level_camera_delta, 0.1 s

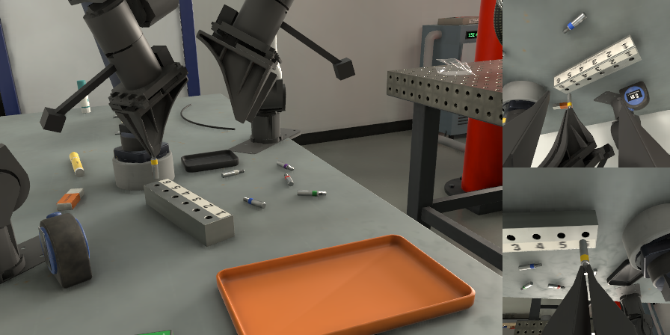R -153 183 632, 29 90 32, -74 0 67, 4. L -12 135 614, -51 85 -13, -12 -22 -97, 75. Camera 1132, -2 33 94, 100 5 0

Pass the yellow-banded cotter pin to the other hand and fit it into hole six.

R500501502500500500496 L500500500500500500499
